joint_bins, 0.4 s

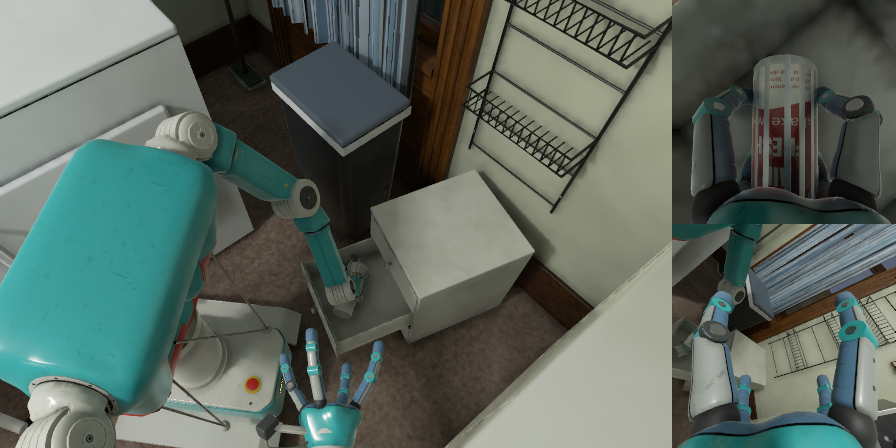R joints 50 40 -1 114 121 -71 36, 436 -118 702, -13 99 -7, 95 14 29, 126, tips 0 -73 123, 72 0 123, 0 72 123, -72 0 123. L joints 50 20 -89 48 33 -67 -76, 411 303 32, 9 51 -85, 81 46 36, 72, tips 0 49 123, 46 0 123, 0 -36 122, -38 0 122. Torso joints 140. Camera 500 -302 1369, -11 52 -85, 99 13 -5

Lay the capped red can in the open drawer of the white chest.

128 128 128 128 128 128 128 255 128 128 128 128 128 128 128 128 128 128 128 128 127 120 128 112 128 136 124 116 128 129 128 128 128 127 128 128 128 128 128 128 128
